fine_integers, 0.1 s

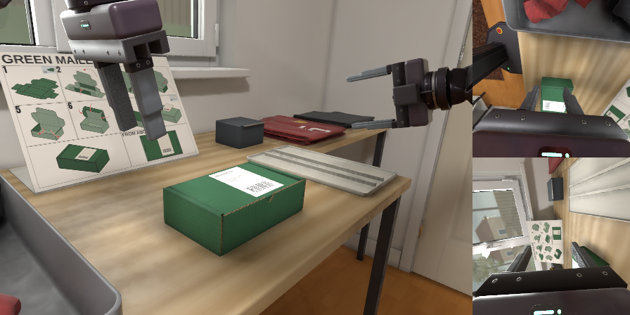R 338 -269 200, 96 5 -26, -26 0 -97, 80. L 400 164 200, 0 -25 -97, 100 1 0, 48. Base. Camera 78 354 276, 64 -70 -30, -73 -68 4
33806,-26925,19993,-14201,13614,-10268,8026,40015,16422,20046,20781,20930,-2735,4790,0,0,0

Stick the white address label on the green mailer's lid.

done
